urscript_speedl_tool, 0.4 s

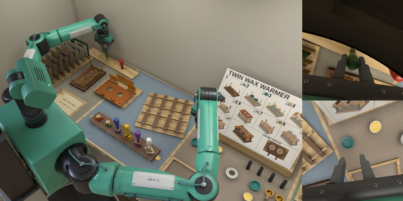R 216 1021 781, 0 100 0, 71 0 -71, 32. L -294 1080 1438, 1 100 1, 91 0 -41, 25. Base. Camera 1166, -1 73 68, 100 1 0

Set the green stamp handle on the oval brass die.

speedl(in_tool([0.000, 0.000, 0.000, 0.00, 0.00, 0.00]), a=5) # right
rq_move(181) # right
speedl(in_tool([-0.124, 0.110, -0.123, -0.01, 0.00, -0.56]), a=5) # left
rq_move(219) # left
set_base([0.000, 0.000, 0.000])
